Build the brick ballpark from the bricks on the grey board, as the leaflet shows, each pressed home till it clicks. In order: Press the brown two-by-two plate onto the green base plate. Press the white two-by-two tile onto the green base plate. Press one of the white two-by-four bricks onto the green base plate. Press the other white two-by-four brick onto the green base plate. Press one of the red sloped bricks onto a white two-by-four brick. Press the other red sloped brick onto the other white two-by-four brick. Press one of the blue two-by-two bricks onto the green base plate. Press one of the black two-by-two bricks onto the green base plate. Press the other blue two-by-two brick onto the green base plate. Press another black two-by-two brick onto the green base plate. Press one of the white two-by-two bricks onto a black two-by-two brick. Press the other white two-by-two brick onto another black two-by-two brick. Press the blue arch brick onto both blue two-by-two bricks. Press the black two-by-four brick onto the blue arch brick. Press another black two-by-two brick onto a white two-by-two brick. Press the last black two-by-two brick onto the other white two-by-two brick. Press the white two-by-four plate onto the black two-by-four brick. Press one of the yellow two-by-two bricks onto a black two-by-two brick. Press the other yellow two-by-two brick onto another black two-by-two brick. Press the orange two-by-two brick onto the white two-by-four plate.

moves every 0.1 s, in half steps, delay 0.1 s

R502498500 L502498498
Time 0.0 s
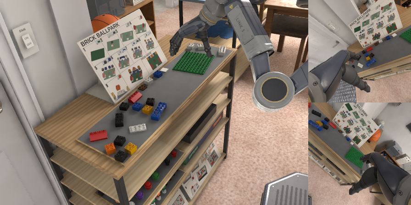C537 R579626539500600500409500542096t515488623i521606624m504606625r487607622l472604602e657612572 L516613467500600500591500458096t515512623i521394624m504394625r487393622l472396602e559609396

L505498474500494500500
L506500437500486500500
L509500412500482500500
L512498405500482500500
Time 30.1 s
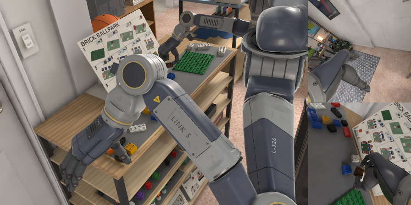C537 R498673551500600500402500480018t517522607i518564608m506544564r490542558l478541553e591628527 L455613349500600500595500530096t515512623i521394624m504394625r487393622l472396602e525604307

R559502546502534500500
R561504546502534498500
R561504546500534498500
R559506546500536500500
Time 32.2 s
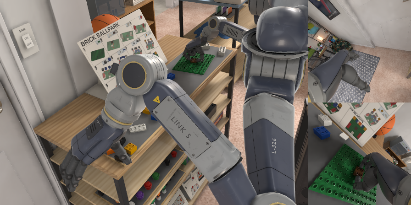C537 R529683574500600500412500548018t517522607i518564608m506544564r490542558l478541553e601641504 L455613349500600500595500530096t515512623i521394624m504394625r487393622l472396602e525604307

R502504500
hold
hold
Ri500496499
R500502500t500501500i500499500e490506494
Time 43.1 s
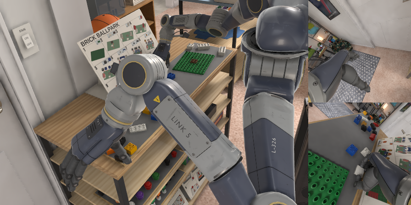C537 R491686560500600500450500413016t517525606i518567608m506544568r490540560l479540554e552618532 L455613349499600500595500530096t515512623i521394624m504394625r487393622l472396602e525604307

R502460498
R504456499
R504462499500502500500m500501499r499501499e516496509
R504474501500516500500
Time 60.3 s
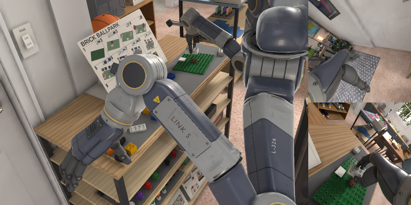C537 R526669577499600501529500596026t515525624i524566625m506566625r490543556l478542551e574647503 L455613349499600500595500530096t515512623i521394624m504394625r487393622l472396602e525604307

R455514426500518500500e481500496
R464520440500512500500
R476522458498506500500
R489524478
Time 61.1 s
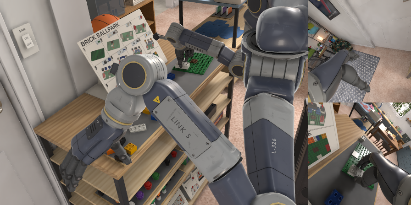C537 R514676558500600500542500591026t515525624i524566625m506566625r490543556l478542551e570648499 L455613349499600500595500530096t515512623i521394624m504394625r487393622l472396602e525604307

hold
hold
hold
R503500503
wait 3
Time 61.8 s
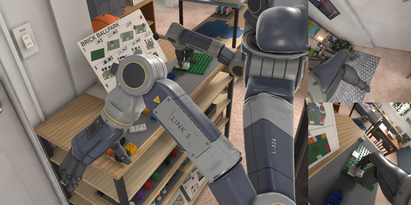C537 R514676559500600500542500591026t515525624i524566625m506566625r490543556l478542551e570648499 L455613349500600500595500530096t515512623i521394624m504394625r487393622l472396602e525604307

R500504502500502500500
R501508504500504500500
R501508504
R500506502
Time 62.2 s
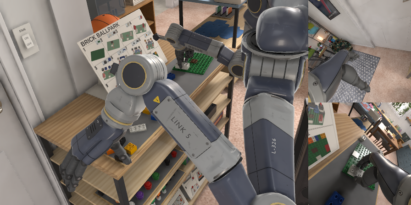C537 R514677559500600500544500590026t515525624i524566625m506566625r490543556l478542551e570648499 L455613349500600500595500530096t515512623i521394624m504394625r487393622l472396602e525604307

R502506500
R502506500
Rt503525492r500501500
hold
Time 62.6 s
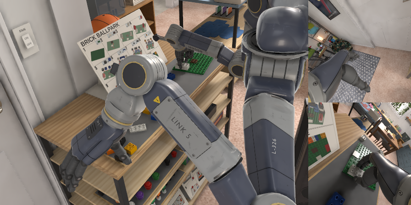C537 R514678560500600500543500590026t515525624i524566625m506566625r490543556l478542551e570648499 L455613348499600500595500530096t515512623i521394624m504394625r487393622l472396602e525604307

R502506500
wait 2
R502502500
R502496498
hold
R503498497
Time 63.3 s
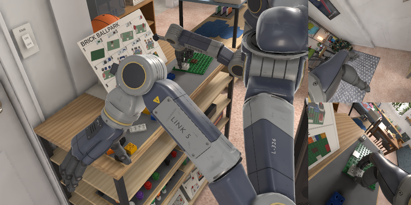C537 R514677559500600500544500590026t515525624i524566625m506566625r490543556l478542551e569648499 L455613349500600500595500530096t515512623i521394624m504394625r487393622l472396602e525604307

R503500497
R502502500
R502506500
R502506500
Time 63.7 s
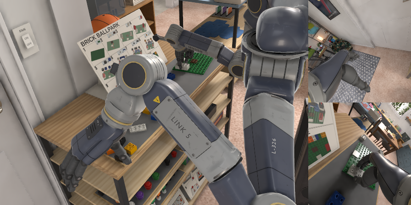C537 R514678559500600500544500590026t515525624i524566625m506566625r490543556l478542551e570648499 L455613349499600500595500530096t515512623i521394624m504394625r487393622l472396602e525604307

R502506500
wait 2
R502510500t504536485i497480493m500482492
R502516500t506544479i497476491m500478490
R502520500t506545478i497476490
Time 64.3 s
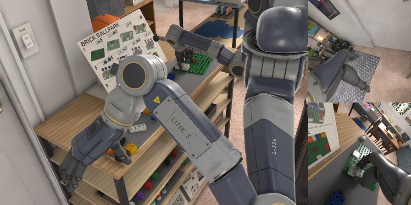C537 R514678559500600500543500590026t515525624i524566625m506566625r490543556l478542551e570648499 L455613348499600500595500530096t515512623i521394624m504394625r487393622l472396602e525604307

R502528500i496476490m498478490
R500536500
R500538500
R502538500
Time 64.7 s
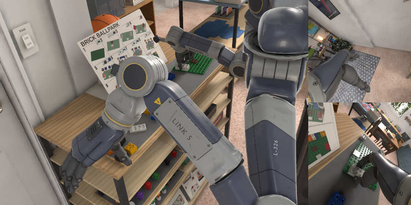C537 R514679559499600501544499590025t515525624i523565625m507565624r490543556l478542551e570648498 L455613348499600500595500531096t515512623i521394624m504394625r487393622l472396602e525604307

hold
hold
hold
R502516498t503525492i500488497m499489496
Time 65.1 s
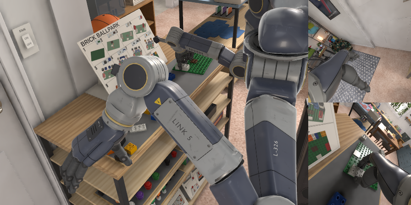C537 R514680559499600502544499590025t514525624i522564624m507564624r490543556l478542551e570648498 L455613348499600500595500531096t515512623i521394624m504394625r487393622l472396602e525604307

R503502497t500501500i500500501m500500501
R502502498t500499500i500501500m500501500
R502502498t500498500i499502500m500502500
Rt500498499i499504499m500503499
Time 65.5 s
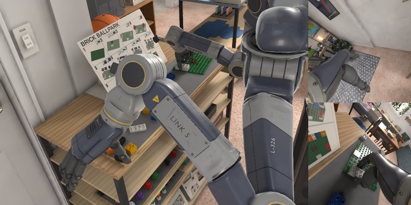C537 R514679559500600500544500590029t514522624i522566625m507566625r490543556l478542551e570648498 L455613349500600500595500530096t515512623i521394624m504394625r487393622l472396602e525604307

Rt500493499i500509500m500508500r500499502l500499501
Rt500491500i501515500m500514500r500500504l501497503
R502490500t501494501i502515501m499510501r500499504l501498505
R502468500t501494500i502514500m499508500r500497504
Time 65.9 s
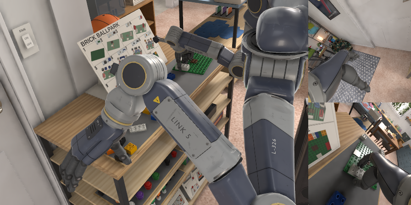C537 R514679559500600500543500590048t514515624i522578625m507578625r490543559l479539553e570648498 L455613348500600500595500531096t515512623i521394624m504394625r487393622l472396602e525604307

R510454506500508500500t501497500i501503500m499504500r500497504l500500502
R523458513500522500500i500498500r500499504l500500502
R538468522500532500500r500501503e494488526
R547478528500536500500r500500502l500500502e497488525
